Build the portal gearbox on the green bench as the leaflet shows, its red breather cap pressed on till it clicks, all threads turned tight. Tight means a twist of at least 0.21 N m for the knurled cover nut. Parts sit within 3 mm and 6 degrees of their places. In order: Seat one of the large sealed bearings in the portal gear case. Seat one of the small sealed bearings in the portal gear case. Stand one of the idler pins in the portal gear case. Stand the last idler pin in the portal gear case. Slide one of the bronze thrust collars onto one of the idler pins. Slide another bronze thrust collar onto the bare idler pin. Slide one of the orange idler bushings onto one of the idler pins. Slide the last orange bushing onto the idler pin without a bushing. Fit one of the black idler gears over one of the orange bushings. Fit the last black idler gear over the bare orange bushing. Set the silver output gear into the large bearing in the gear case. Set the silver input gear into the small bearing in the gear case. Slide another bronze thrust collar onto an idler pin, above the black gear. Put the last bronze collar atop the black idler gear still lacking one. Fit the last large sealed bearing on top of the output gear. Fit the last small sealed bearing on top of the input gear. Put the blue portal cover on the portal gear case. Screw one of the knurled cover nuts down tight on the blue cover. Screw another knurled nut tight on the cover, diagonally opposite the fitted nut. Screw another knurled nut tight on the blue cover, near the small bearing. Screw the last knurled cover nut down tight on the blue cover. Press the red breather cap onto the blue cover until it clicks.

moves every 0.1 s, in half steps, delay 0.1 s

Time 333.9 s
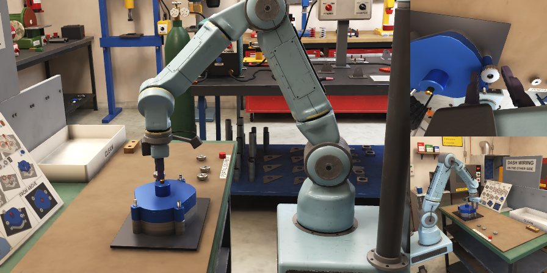C517 R471619539500600500461500592037e534518552

R514500509500396500500
R511500512500398500500
R507500514500400500500
R505500516502398500500
R503500516502396500500
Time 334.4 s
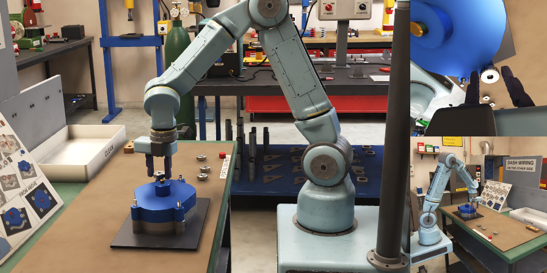C517 R474619542500600500402500518037e536518558

R501500516500398500500e500506534
R497500516500398500500
R493500514500396500500
R490500510500392500500
R486502511500390500500
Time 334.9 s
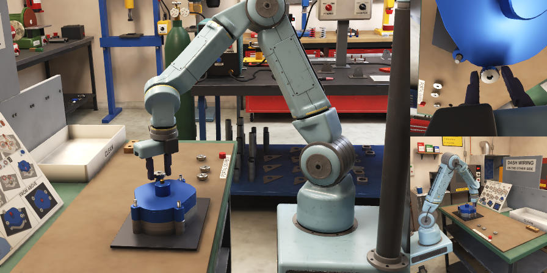C517 R473619546500600500431500428037e535520567

R486500507502402500500
R490500498500446500500
R498500496500484500463
R500500498
R500500498
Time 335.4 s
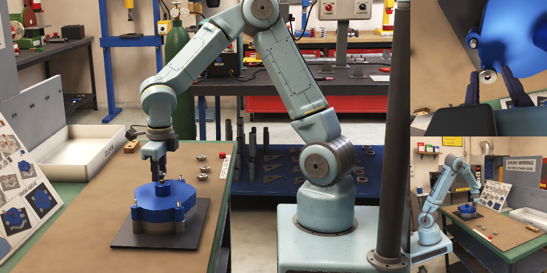C517 R471619546500600500470500404030e533522571

hold
hold
hold
R502500500500514500500
R506500498500554500500
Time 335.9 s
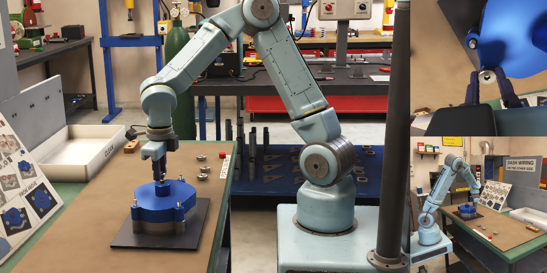C517 R471619546500600500466500406027e533521571

R508500494498590500500
R508500492498604500500
R508500492498606500500
R506500490498610500500
R504500490498606500500
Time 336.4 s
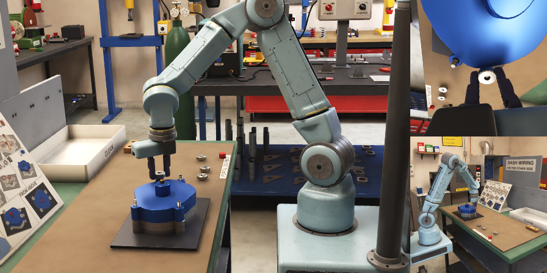C517 R473619544500600500404500473027e535519562

R502500490500604500500
R500500490500606500500
R498500490500604500500
R496500492500604500500
R494500492500602500500
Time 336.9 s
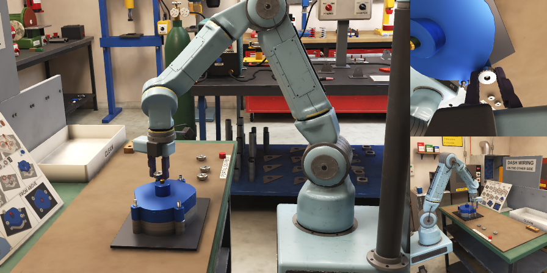C517 R472619541500600500424500565027e535518555

R494500494498606500500
R492500496498606500500
R492500498498608500500
R492500500498610498500
R492500502498608498500
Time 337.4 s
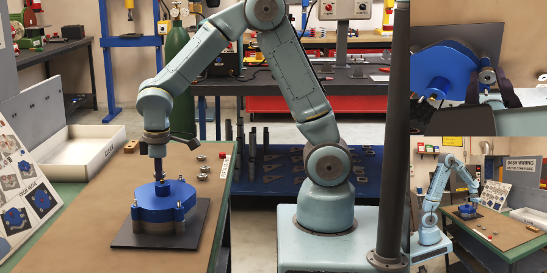C517 R468619540499600500515500599027e533518549

R492500504498612498500
R494500506498614498500
R494500508498614500500
R496500510498612500500
R498500510498614500500
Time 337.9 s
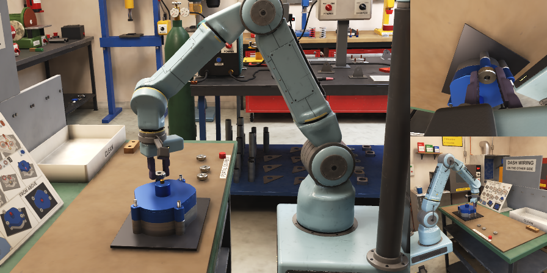C517 R466619542500600501594500535027e532519544

R500500510498612500500
R504500510498612500500e502500490
R506500510498612500500
R508500508498614500500
R510502508498612502500
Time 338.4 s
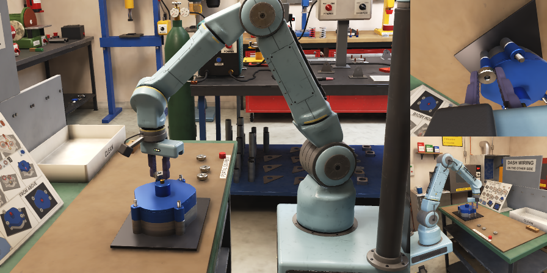C517 R467619546500600501576500434027e532519540

R510502506498610502500
R512502503498612500500
R512502499498612500500
R512502497498606500500
R508502498498570500500
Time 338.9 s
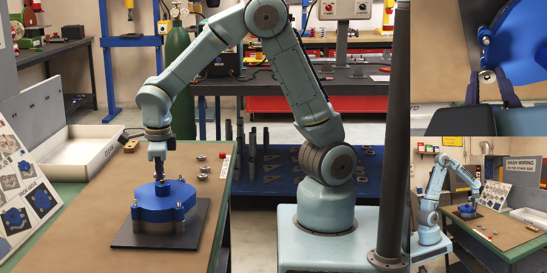C517 R470619546500600500482500402027e534519534

R502500498498528500500
R500500500
R500500500500500500500
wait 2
R500500500500500500510
hold
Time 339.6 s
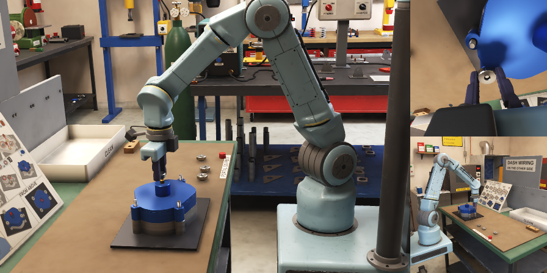C517 R471619546500600500470500405028e534519533

hold
hold
hold
R500500502
R500500506500496500500
R496500506500462500500
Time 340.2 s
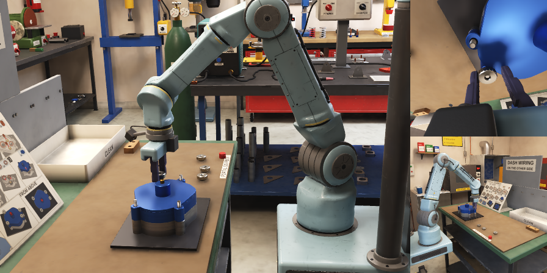C517 R471619547500600500471500404037e534519533

R488500505500420500500
R484500501500398500500
R484500497500392500500
R486500493500386500500
R486500491502386500500
